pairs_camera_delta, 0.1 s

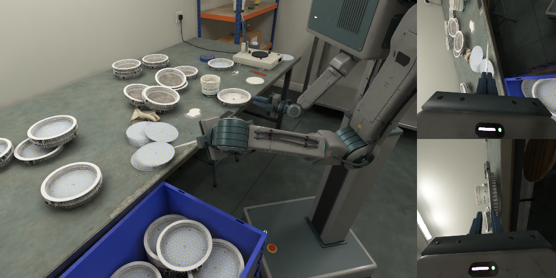R 243 -199 1316, -83 -33 45, 0 81 59, 18. L -17 4 780, -34 6 94, 27 96 3, 1. Camera 1412, -1 -81 -59

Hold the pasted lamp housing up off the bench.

R: position x=-1 y=+1 z=+1 | L: position x=+0 y=+0 z=+0 rotation rx=+0.1 ry=-0.1 rz=+0.1 grip=-1
